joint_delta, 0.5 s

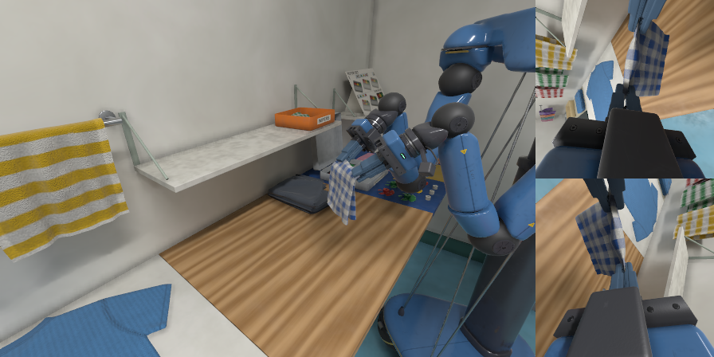R joints -19 19 140 2 -107 -78, 529 -52 1141, 74 29 -61, 63 0 77, 4. L joints -18 19 141 3 -107 -78, 530 60 1141, 74 -29 -60, -63 0 -78, 9. Torso joints 658. Base. Camera 798 629 1408, -6 -91 -41, -99 9 -6

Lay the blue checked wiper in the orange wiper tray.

R505543508498486488499 L495546503489487490499 B500500500
